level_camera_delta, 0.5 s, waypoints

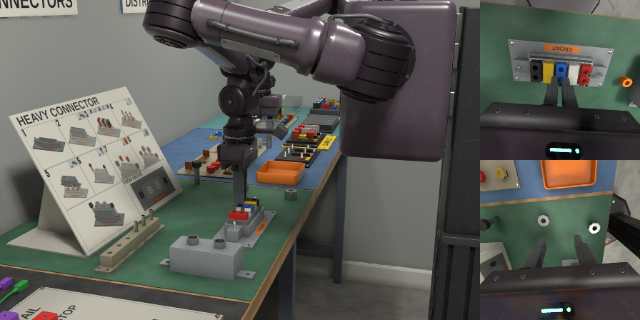R 43 333 1390, 0 100 0, 96 0 -29, 47. L 0 394 1153, 1 100 -1, -29 0 -96, 7. Base. Camera 464, 0 26 97, 100 0 0

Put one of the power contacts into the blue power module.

R500500500500500500500 L501505500501499501515 B500500500
